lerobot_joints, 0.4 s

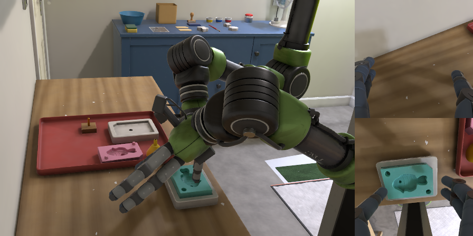R joints -20 -2 116 37 -97 119, 416 -31 69, 1 -1 -100, 2 -100 1, 92, tips 0 -55 146, 12 55 147, -12 54 147. L joints 4 -1 122 43 -95 57, 569 161 167, 74 -9 -67, -34 -91 -25, 126, tips 0 75 145, 12 -74 147, -12 -74 147. Torso joints 684. Base. Camera 649 675 532, -24 -87 -43, -97 24 6
{"right_j1.pos": -20.0, "right_j2.pos": -1.9, "right_j3.pos": 115.7, "right_j4.pos": 36.9, "right_j5.pos": -96.5, "right_j6.pos": 118.8, "right_grip.pos": 73, "right_thumb_x.pos": 0.0, "right_thumb_y.pos": -55.0, "right_thumb_z.pos": 145.5, "right_index_x.pos": 11.5, "right_index_y.pos": 54.6, "right_index_z.pos": 147.0, "right_middle_x.pos": -11.5, "right_middle_y.pos": 54.5, "right_middle_z.pos": 147.0, "left_j1.pos": 3.9, "left_j2.pos": -0.5, "left_j3.pos": 121.6, "left_j4.pos": 42.5, "left_j5.pos": -94.9, "left_j6.pos": 57.1, "left_grip.pos": 100, "left_thumb_x.pos": 0.0, "left_thumb_y.pos": 75.2, "left_thumb_z.pos": 145.4, "left_index_x.pos": 11.5, "left_index_y.pos": -74.1, "left_index_z.pos": 146.5, "left_middle_x.pos": -11.5, "left_middle_y.pos": -74.1, "left_middle_z.pos": 146.5, "t1.pos": 684.2, "forward.pos": 0.0, "left.pos": 0.0, "turn_left.pos": 0.0}

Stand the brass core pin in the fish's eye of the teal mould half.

{"right_j1.pos": -10.8, "right_j2.pos": 1.8, "right_j3.pos": 113.2, "right_j4.pos": 37.4, "right_j5.pos": -101.1, "right_j6.pos": 117.5, "right_grip.pos": 47, "right_thumb_x.pos": 0.0, "right_thumb_y.pos": -36.1, "right_thumb_z.pos": 145.6, "right_index_x.pos": 11.5, "right_index_y.pos": 37.4, "right_index_z.pos": 147.0, "right_middle_x.pos": -11.5, "right_middle_y.pos": 37.3, "right_middle_z.pos": 147.0, "left_j1.pos": 3.9, "left_j2.pos": -0.5, "left_j3.pos": 121.6, "left_j4.pos": 42.5, "left_j5.pos": -94.9, "left_j6.pos": 57.1, "left_grip.pos": 100, "left_thumb_x.pos": 0.0, "left_thumb_y.pos": 75.2, "left_thumb_z.pos": 145.4, "left_index_x.pos": 11.5, "left_index_y.pos": -74.1, "left_index_z.pos": 146.5, "left_middle_x.pos": -11.5, "left_middle_y.pos": -74.1, "left_middle_z.pos": 146.5, "t1.pos": 684.1, "forward.pos": 0.0, "left.pos": -0.1, "turn_left.pos": 0.0}
